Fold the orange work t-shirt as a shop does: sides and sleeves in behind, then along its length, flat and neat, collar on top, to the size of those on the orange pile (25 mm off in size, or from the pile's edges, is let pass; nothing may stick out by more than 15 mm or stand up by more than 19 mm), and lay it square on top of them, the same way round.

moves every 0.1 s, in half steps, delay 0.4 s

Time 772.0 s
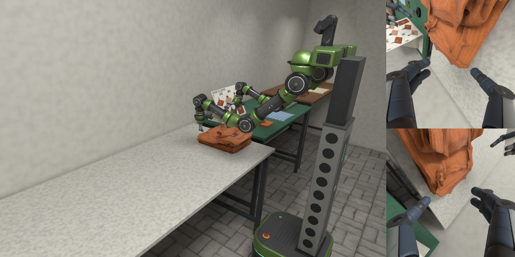C521 R569670789441569458444428460080t500451646i512548647m488548647e655637748 L517670717522569569480572434079t500549646i512452647m488452647e581640648

R441494507503510497500 L474494554496490502500i500497500
R458496503504508498500 L484496539
L493496520499496502500t500501500
hold
hold
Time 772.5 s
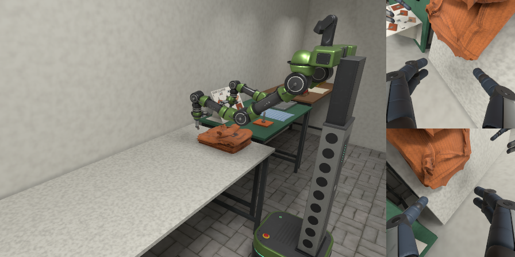C521 R558669792441571463439430463089t500447646i512553647m488552647e648629750 L511669727516572568484570430088t500553646i512448647m488448647e577633654

hold
hold
R507502495501502498500t500502500i500499500m500499500
R512504492501504498500t500510500i500493500m500492500
R516506487503506497500t500504500i500496500m500496500
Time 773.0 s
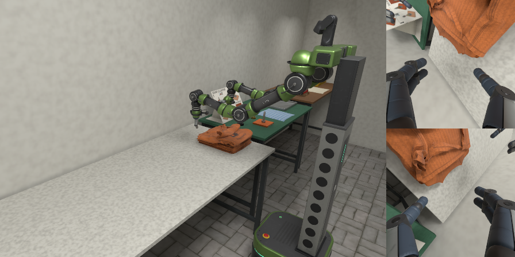C521 R554669792440572465438431464089t500446646i512553647m488553647e644625751 L509669731514572568485569429090t500554646i512447647m488448647e575629657

R517508486504508498500t500504500i500496500m500496500
R517508486505508497500t500503500i500498500m500498500
R517510486504508495500t500511499i500492500m500492500
R516508487504508495500t500503500i500496500m500496500
R517510486503508497500t500502500i500495500m500495500
